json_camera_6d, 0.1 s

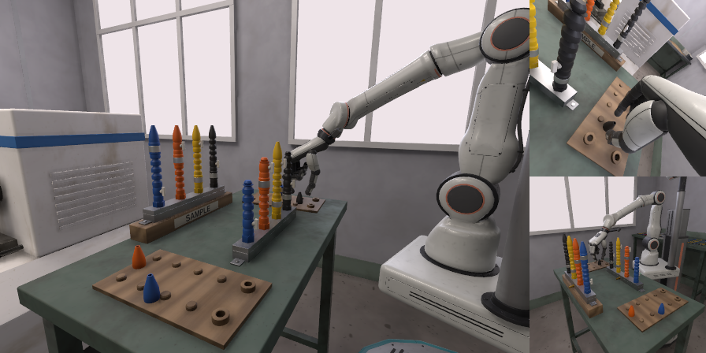R 126 46 924, 0 98 20, -95 -6 30, 20, tips 21 37 176, 22 96 178, 8 62 106, -14 57 94, -30 55 84. Base. Camera 1108, 1 -98 -20
{"arm": {"position": [0.126, 0.046, 0.924], "rotation": [-0.306, 0.190, -0.933, -0.952, -0.064, 0.299], "gripper": 0.020, "thumb": [0.021, 0.037, 0.176], "index": [0.022, 0.096, 0.178], "middle": [0.008, 0.062, 0.106], "ring": [-0.014, 0.057, 0.094], "little": [-0.030, 0.055, 0.084]}, "base": [0.000, 0.000, 0.000]}

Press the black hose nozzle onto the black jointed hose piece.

{"arm": {"position": [0.126, 0.064, 0.927], "rotation": [-0.308, 0.189, -0.932, -0.951, -0.068, 0.300], "gripper": 0.016, "thumb": [0.021, 0.041, 0.176], "index": [0.022, 0.093, 0.178], "middle": [0.009, 0.061, 0.105], "ring": [-0.014, 0.058, 0.093], "little": [-0.030, 0.055, 0.085]}, "base": [0.000, 0.000, 0.000]}
